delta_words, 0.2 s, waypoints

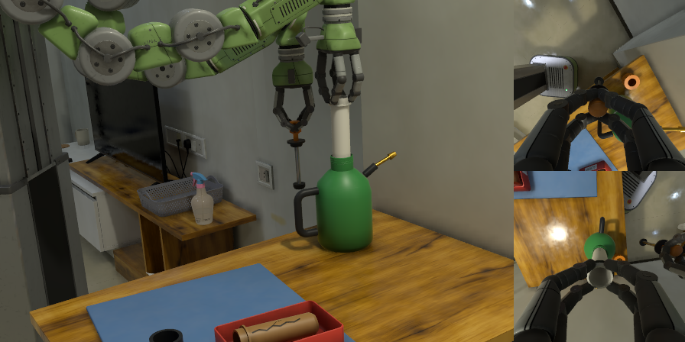R 150 252 1408, -2 100 0, -41 -1 91, 11, tips 19 -12 146, 18 15 146, -18 17 146, -18 -16 146. L 65 340 1566, 0 100 0, 99 0 -11, 0, tips 19 2 146, 18 -7 146, -18 -7 144, -18 3 144. Base. Camera 580, -2 27 96, 100 8 0

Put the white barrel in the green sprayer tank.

R left 1 down 26 tipaway 0 close 11t499517492i502474487m502475489r502524489 L right 0 tipaway 0t499477485i500534477m500529481r500471480 B500500500
